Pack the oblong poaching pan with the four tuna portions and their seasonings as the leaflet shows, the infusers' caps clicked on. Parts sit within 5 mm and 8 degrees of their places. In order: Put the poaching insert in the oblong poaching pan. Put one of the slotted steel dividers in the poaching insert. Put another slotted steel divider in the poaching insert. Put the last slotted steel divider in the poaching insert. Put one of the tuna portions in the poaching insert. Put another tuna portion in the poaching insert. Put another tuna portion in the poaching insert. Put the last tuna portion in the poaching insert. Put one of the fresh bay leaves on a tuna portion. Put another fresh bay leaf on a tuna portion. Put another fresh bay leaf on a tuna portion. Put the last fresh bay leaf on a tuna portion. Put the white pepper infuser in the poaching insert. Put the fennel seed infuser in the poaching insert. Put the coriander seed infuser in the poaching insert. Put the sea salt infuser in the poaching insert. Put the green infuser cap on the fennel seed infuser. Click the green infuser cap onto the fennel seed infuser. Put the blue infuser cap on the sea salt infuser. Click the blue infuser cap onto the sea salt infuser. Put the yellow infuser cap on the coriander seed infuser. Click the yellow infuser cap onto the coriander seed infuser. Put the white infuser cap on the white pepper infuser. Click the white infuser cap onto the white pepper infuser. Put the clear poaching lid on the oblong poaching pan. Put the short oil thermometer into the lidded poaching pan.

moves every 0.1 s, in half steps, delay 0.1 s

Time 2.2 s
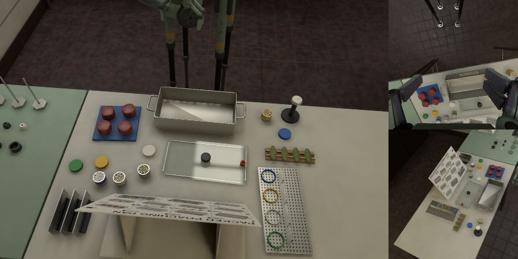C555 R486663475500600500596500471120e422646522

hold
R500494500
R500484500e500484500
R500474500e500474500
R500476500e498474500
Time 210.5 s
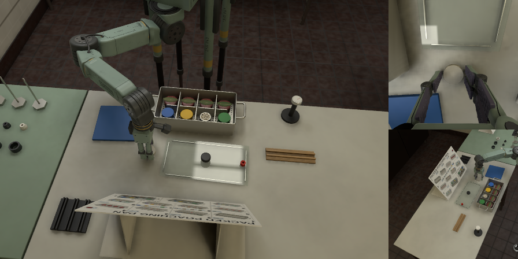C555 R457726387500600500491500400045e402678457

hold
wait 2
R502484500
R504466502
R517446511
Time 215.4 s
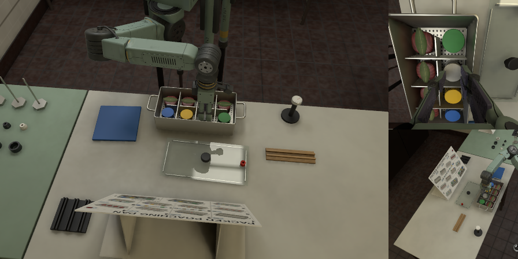C555 R507712417500600500489500401028e422661445

R500502500
R500506500
R500508500
R500508500
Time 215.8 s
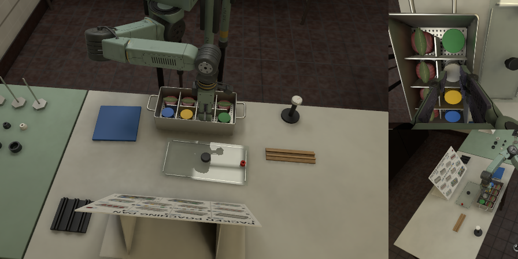C555 R507713417500600500489500401028e422661445

hold
hold
R500504500
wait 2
R500508500
R500514500
R500520500
R500524500
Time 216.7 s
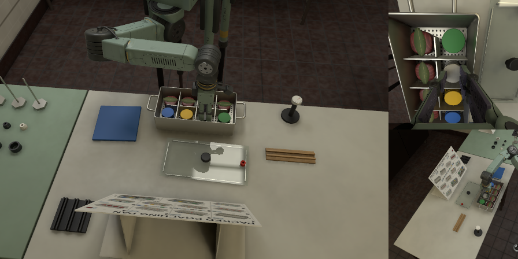C555 R507713417500600500489500401028e422662445

R500528500
R500530500
R500530500
hold
hold
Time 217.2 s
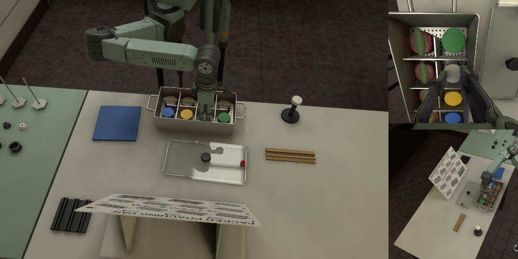C555 R507714417500600499489499401029e422662445

R500510500
R500490500
R500466500500498500500
R500444498500494500500
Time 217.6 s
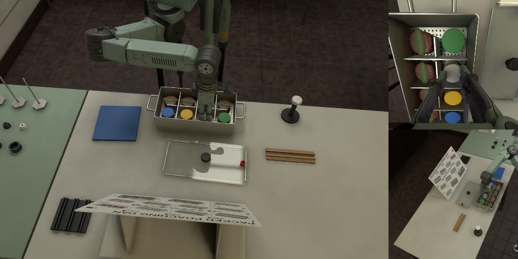C555 R507711416500600500490500401028e422660446

R501444486500484500500
R500456470500472500522
R501464452500464500500
R500472442500462500500
